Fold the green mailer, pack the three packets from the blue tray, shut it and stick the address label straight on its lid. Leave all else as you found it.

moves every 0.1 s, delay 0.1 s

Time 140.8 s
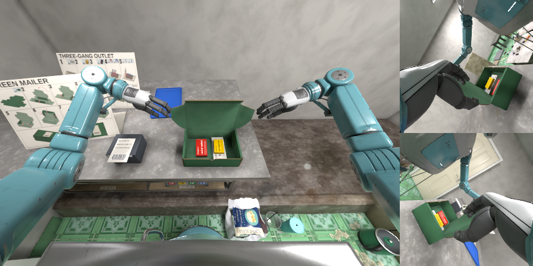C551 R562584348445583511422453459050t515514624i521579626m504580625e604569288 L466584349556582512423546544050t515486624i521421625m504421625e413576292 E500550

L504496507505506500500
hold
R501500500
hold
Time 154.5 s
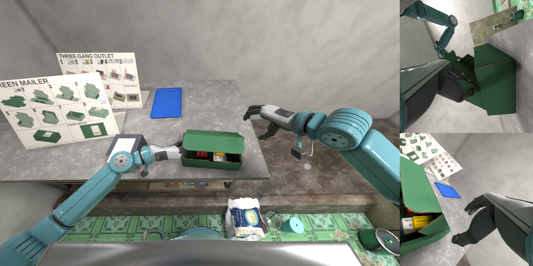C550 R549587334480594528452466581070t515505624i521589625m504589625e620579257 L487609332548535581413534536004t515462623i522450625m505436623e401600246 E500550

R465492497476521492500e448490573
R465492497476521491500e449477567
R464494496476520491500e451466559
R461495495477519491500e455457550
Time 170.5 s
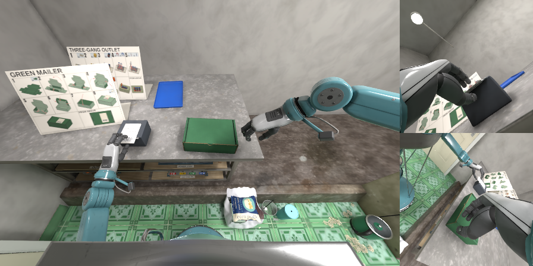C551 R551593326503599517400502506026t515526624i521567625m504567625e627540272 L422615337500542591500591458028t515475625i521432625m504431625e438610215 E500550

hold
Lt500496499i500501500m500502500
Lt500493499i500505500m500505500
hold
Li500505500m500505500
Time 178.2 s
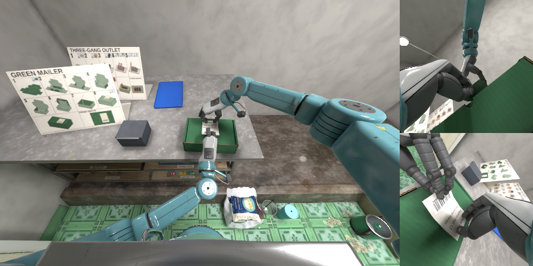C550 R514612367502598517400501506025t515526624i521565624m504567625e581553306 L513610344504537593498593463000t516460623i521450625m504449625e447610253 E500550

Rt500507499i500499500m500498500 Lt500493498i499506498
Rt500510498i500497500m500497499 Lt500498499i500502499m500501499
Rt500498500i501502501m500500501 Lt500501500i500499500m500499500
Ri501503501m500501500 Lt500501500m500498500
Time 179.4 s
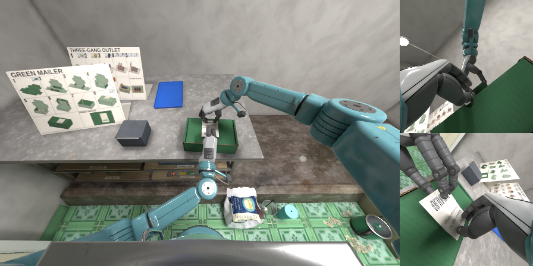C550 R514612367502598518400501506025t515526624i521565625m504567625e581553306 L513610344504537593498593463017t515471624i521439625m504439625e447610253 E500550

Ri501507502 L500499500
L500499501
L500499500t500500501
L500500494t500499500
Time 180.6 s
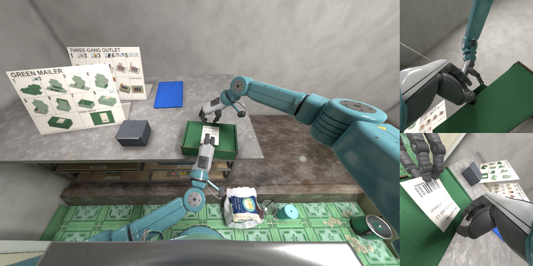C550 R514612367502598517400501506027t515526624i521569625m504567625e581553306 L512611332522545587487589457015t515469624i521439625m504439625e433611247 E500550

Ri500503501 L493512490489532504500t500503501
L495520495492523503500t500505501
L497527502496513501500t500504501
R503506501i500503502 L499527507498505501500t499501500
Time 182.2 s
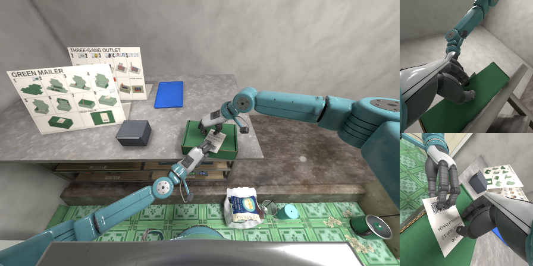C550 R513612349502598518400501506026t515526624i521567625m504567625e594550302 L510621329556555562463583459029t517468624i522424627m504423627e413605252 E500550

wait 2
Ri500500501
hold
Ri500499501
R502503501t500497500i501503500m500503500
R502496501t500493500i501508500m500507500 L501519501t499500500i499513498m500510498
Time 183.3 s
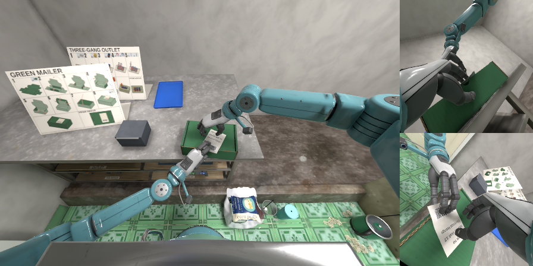C550 R514607344503598517400502506040t515520624i522576626m504574625e597546300 L508621326555557561462582458039t516472624i522419626m504419627e411605249 E500550

R543478503 L459482503i499508499m501508498
R551485504 L459479508i500503499m500503499
R553487505 L458480512i501500500m500499500
R552488504 L457480514e475481492
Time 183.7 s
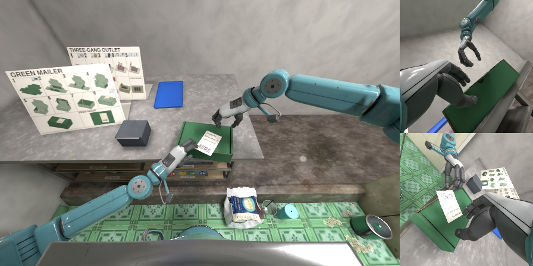C550 R528597345503598518400502506040t515520624i521575626m504574625e609541293 L494616326554559560461581456038t515480625i521427625m505427625e396596248 E500550

R551488504 L457481514i500498501e478482490
R552487505 L457480514i500499500e475475497
R549488504 L457480515e470463506
R531493503 L457480515
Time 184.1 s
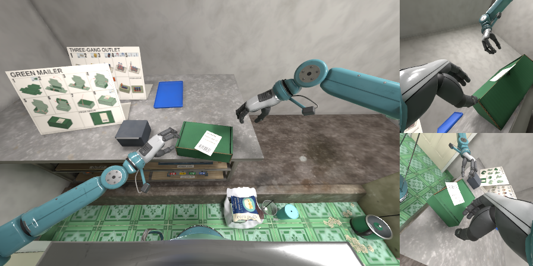C550 R553590347503598517400502506040t515519624i521574626m504574625e619540284 L473606332553559560461581456040t515481625i521426626m504426625e385587245 E500550

L460482513
L474489508
R499501500
hold
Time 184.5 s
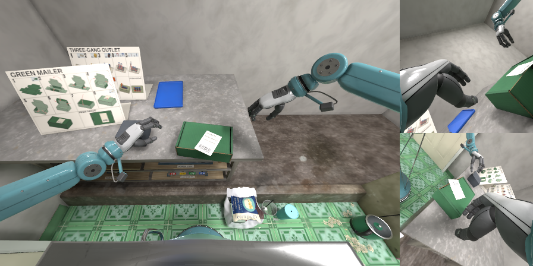C551 R561589347503598517400502506040t515519624i521574626m504574625e621540281 L458599337553559561461581456040t515481625i521426625m504426625e375570249 E500550

hold
hold
hold
hold
R499501500 L501501500
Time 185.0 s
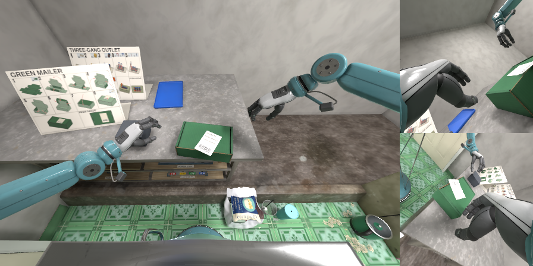C550 R561589347503598517400502506040t515519624i521574626m504574625e621540281 L458599337553559561461581456040t515481625i521426625m504426625e375570249 E500550

hold
hold
hold
R493503499497512504500t500495500i500505500m500505500
R485507498494524508500t500489500i500511500m500511500
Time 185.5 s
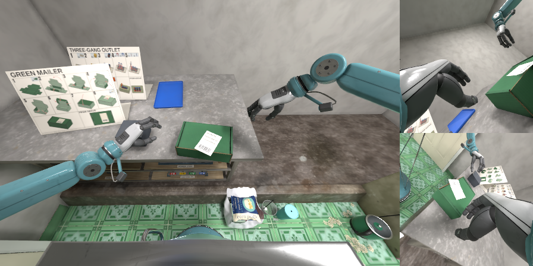C550 R561589347503598517400502506040t515519624i521574626m504574625e621540281 L458599337553559561461581456040t515481625i521426625m504426625e375570249 E500550

R482509497492530510500t500484500i500515500m500516500e506500492
R482509497492530510500t500486500i500514500m500514500e504498495
R482508497493530510500
R481509496493530511500
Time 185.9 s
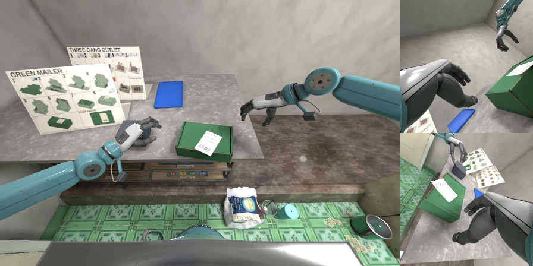C550 R553592346496600507410493544068t515506625i521589626m504589626e623540279 L458599337554559561461581456040t515481625i521426625m504426625e375570249 E500550

R482509496493530511500t500498500
R482509496492530511500
R482509496492531511500
R482509496492531510500
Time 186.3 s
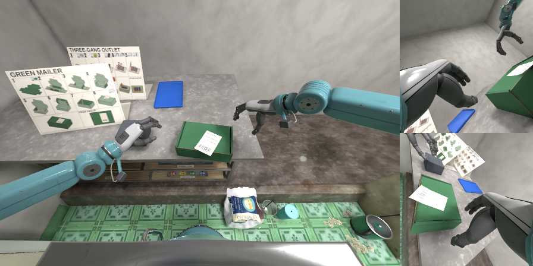C550 R546595344484599502434488574076t515501624i521592626m504592625e623541278 L458599337554559561461581456040t515481625i521426625m504426625e375570249 E500550

R482509496493530510500
R481510497493530510500
R478518498494527510500
R475525499495522508500
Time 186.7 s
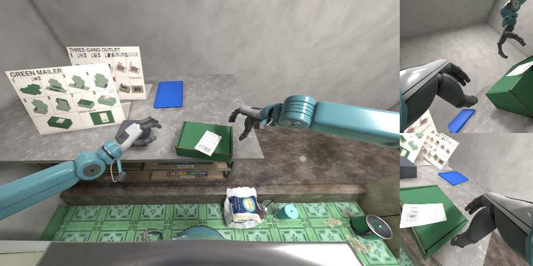C550 R537599342469595502479492597077t515501624i521593626m504592625e620547281 L458599337553559561461581456040t515481625i521426625m504426625e375570249 E500550

R480527500497513505500
R488525501e488514507
R496521501500501500500 L500500500
R499516500
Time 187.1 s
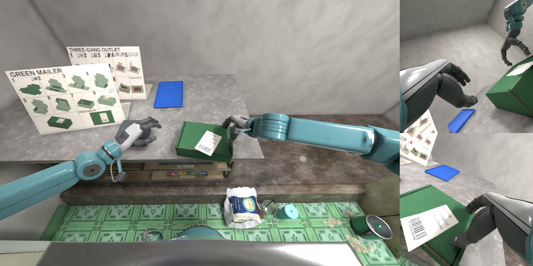C551 R529610342462593504501496600077t515501624i521593626m504592625e613557285 L458599337553559561461581456040t515481625i521426625m504426625e375570249 E500550

R500510499
R500509499
hold
hold
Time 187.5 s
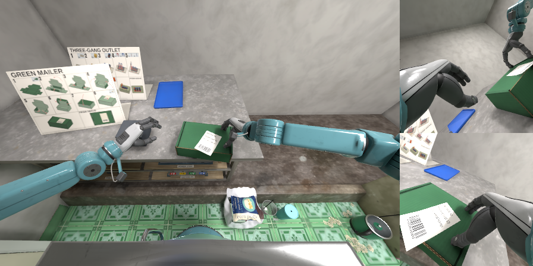C550 R528612343463592507501493600076t515501624i521593626m505591624e613559286 L458599338553559561461581456040t515481625i521426625m504426625e375570249 E500550

R501508504497498500500t500501500m499502502 L511502499501498499500t500496499i500502500m500502500
R501508508497497500500m498502502 L521503496501496499500t500494499i500505500m500504500
R501508511498496500500 L526505494501494499500t500494500
R502509514498496500500m498508503 L529505493502493499500i500504500m500504500
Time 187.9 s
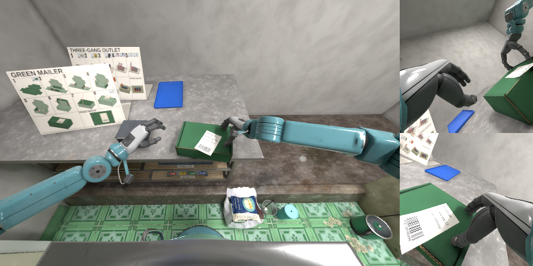C550 R528612345462592506498493600073t515501624i521593626m505585624e612558286 L463600336552558563464582455033t515477624i521429625m504428625e378578247 E500550

R503509518497495500500m498512503 L535506493503492499500t500497500i500504500m500504500
R504509521497494500500m498515503 L539507493503491500500t500497500i500504500m500504500
R504509521497494499500m498519503 L541508492502490500500t500498500i500501500m499500500
R504510520497495499500m498521502 L541508491502491499500t501494499i500503499m500501500
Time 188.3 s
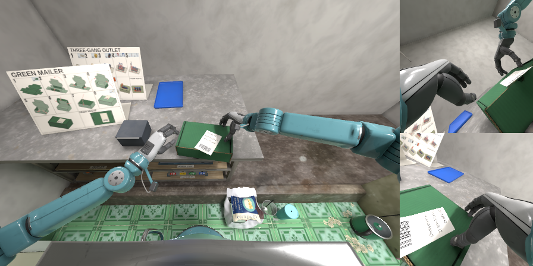C550 R529612352462592503491493599073t516500624i521593626m505582624e611556288 L478602333544554571471584455025t515473624i521434625m504433625e388590247 E500550

R505511521498495500500t498503500m498521501 L540507492503491499500t500501500i499500500m500499500
R503507521500494500500t496507501m501499499e492493509 L540507491503491499500t500497499i500503500m500502500
R503505521501494500500t493510501m501492499 L540507491502491498500t500501501i500499501m500500501
R504505519501495499500t491512501m501490499 L540508491502491498500t500499500m500500501
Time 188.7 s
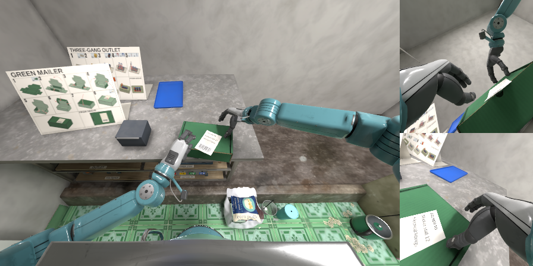C550 R530613359462592496483497598088t522494624i521593626m503600626e608553292 L495605329535551579478586454022t515471624i521435625m504433625e405602247 E500550

R504505516502496499500t489514501 L540507492503491499500t500494499i500503499m500502499
R503505511t488515501 L534510496503493499500t500501500i500500499m500502500
R503505506t487516500 L527514502503495499500i500499500
Rt487517500 L517518508504497499500i500498501
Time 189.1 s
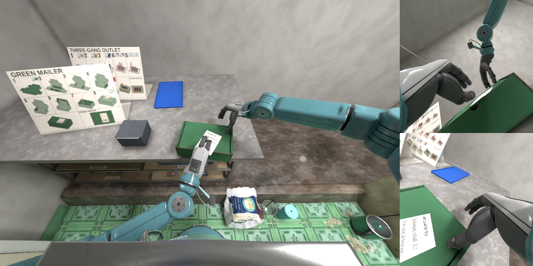C550 R530613364462592494478498598083t520495624i521593626m504593625e605551295 L510608327527546584486589456018t515469624i521436625m504435625e425610244 E500550

Rt487518500 L509519511504499499500
L503517509
Rt490512499 Lt500511503
L500509505499500500500t500516504
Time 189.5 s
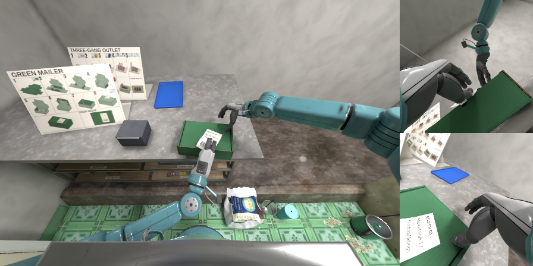C550 R530612364463593494478497598074t515504624i521593626m504593625e605550296 L514612329526542587488591460009t515459621i521434626m504435626e432611247 E500550

Rt491509499 Lt500520505
Rt491508500 Lt500523505
R504508503t494508500m500498500 L500508505t501525505
R504498502t499503500i500497499m500496500 L499499504499501501500t501527505
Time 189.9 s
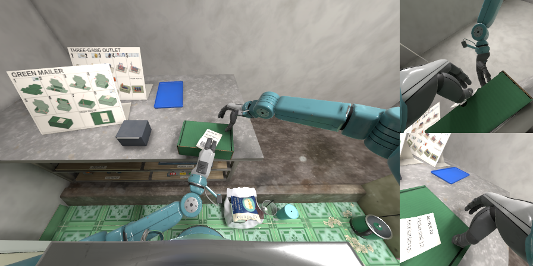C550 R530612364463593494478497598073t515504624i521593626m504593625e605550296 L514612329526541587489591460010t515460621i521434626m504435626e432611247 E500550

R504485500502500501500t500501500 L498489502499502501500t501529505
R502482487505504503500i500501500m500499500 L493487492500507500500t501528503
R501488469507508504500i500499500m500499500 L486492479500512500500t500522501
R500495459508510505500 L485502475500513500500t500514500
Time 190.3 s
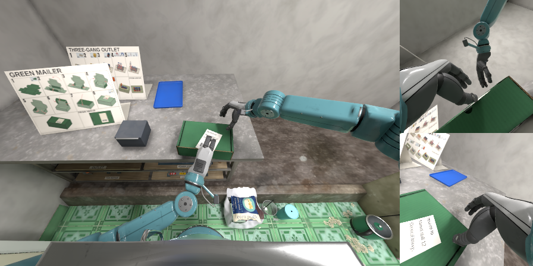C551 R531608360461592499482493598069t514506624i521591625m504589625e608549292 L512607326531542585486591461030t516480626i521434626m504435626e429611245 E500550

R500499458508511505500t501499500e522519472 L488510481500511500500t499507500
R501501458507512506500 L494516491t499489499
R501501458507512506500 L498520498500502500500t499483499
R501505462507510505500 L501515500500501500500t499484499
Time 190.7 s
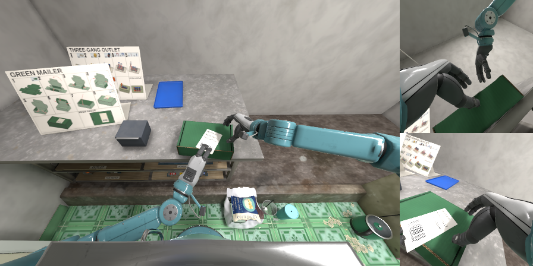C551 R531607342455588516500482598069t515505624i521589625m504589625e618557281 L508612320542542581481591463035t515485626i521435626m504435626e417608243 E500550

R500509469506509504500 L500507501t500490499
R500514483504506503500
R500516497
R500517503e497504501
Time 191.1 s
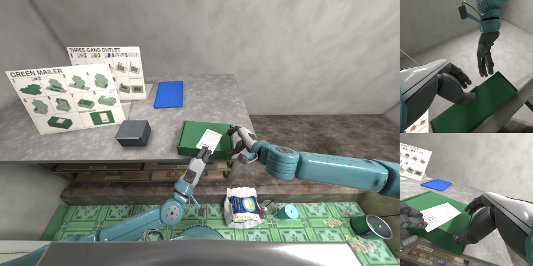C550 R531611332453584528512475596069t515505624i521589625m504589625e620566273 L508615320542542580481591463022t515472625i521435626m504435626e417608244 E500550

R500515504e497502502
R500509502e499502500 L500500500
Rm500501501
hold
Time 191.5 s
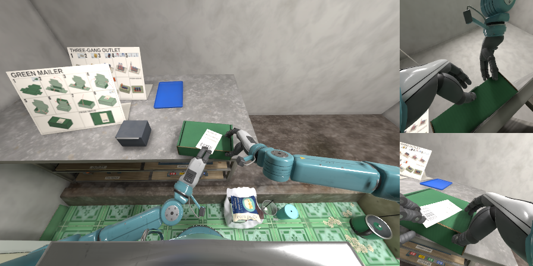C550 R531615334453583529512473596069t515505624i521589625m505588624e619568273 L508615320542542580481591463022t515472625i521435626m504435626e417608245 E500550

Rm499501501
hold
Rm499502502
L501500503
L503501507
Rm498502502 L505501511
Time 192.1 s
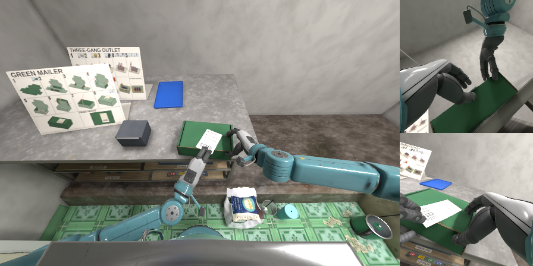C550 R531615334453583529512473596068t515505624i521589625m505588625e619568273 L509615320542542580481591463022t515472625i521435626m504435626e417608245 E500550

L506501513
Rm498503501 L505501512
R500506501m498503501
L501500502
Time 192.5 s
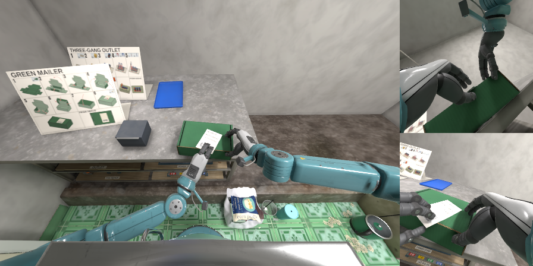C550 R531614334453583530512473595068t515505624i521589625m504588625e619568273 L511615325542542580481591463022t515472625i521435626m504435626e420608248 E500550

Rm498504501
hold
Lt500496500i500506500m500505500
Lt500495500m500506500
Lt500495500i500506500m500506500
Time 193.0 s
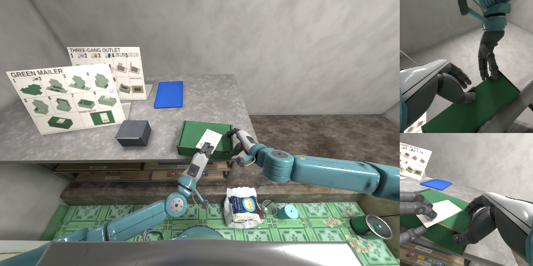C550 R531614334453583530512473595069t515505624i521589625m504588625e619568273 L511615325542542580481591463021t515471625i521435626m504436626e420608248 E500550

Lt500495500i500507500m500506500
Rm499504502 Lt500495500i500506500m500506500
Lt500495500i500507500m500506500
Rm499505502 Lt500495499i500506499m500506499
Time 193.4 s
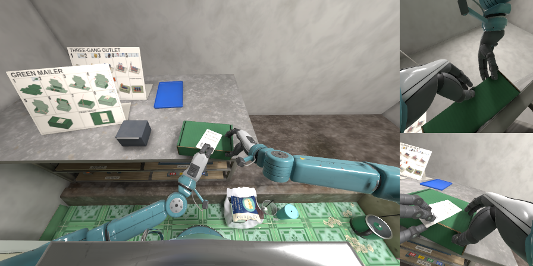C550 R531614334453583530512473595069t515505624i521589625m504588625e619568273 L511615325542542580481591463006t515465625i521444626m504443626e420608248 E500550

Lt500495499
Lt500495500
Lt500499500m500501500
Lt500495498i499505498m500502499
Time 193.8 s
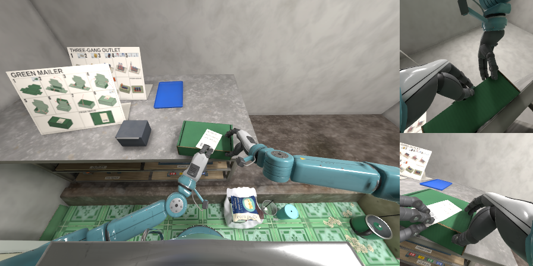C550 R531614334453583530512473595069t515505624i521589625m504590626e619568273 L511615325542542580481591463000t515462625i521447626m504448626e420608248 E500550

Rm498502500 Lt501491496i499508497m500504498
Lt501488495i499509496
hold
Lm501504498
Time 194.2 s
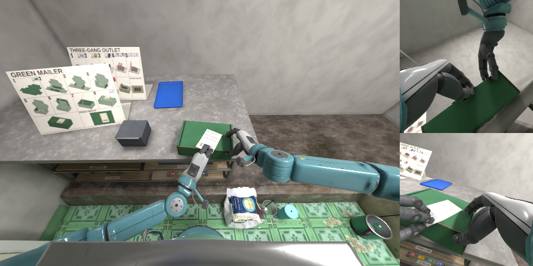C550 R531615334453583529512473596070t515505624i521589625m504590625e619568273 L511615325542542580481591463000t515461624i521448625m504448625e420608248 E500550

Rm498501501 L500500501i499508497
L501496502
Rm498500501 L502493503
L502492504e500500504
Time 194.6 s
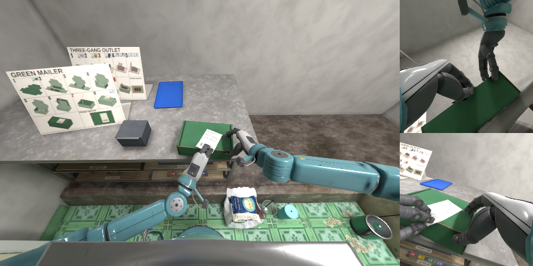C550 R531615334453583529512473596070t515505624i521589625m504591625e619568273 L511614326542542580481591463000t516460624i521449625m505448625e420608248 E500550

L502493504
Rm498499501 L501496503
hold
hold
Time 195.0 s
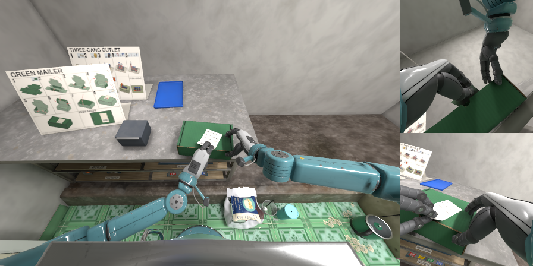C550 R531614334453583529512473596070t515505624i521589625m504590625e619568273 L512611327542542580480591463000t515460623i521449625m505449625e421608249 E500550

hold
Rm498499500
hold
Rm498498500 L500501501
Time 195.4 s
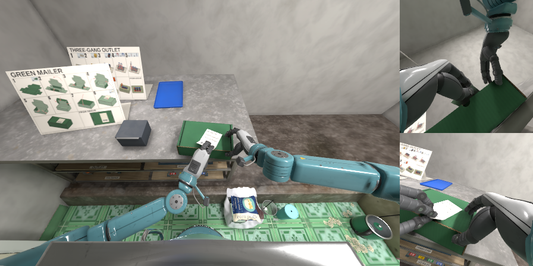C550 R531614334453583529512473596070t515505624i521589625m504590625e619568273 L512611327542542580481591463000t515460623i521449625m505449625e421608249 E500550

Rm498498501
hold
L500500501
Rm498497501
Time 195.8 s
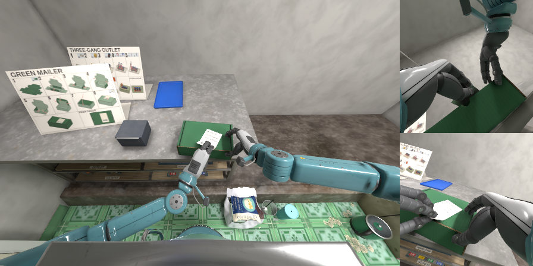C550 R531614334453583529511473596069t515505624i521589625m504590625e619568273 L512611327542542580481591463000t515460623i521449625m505449625e421608249 E500550

L500498502
L501496503
L501495503
L501495503
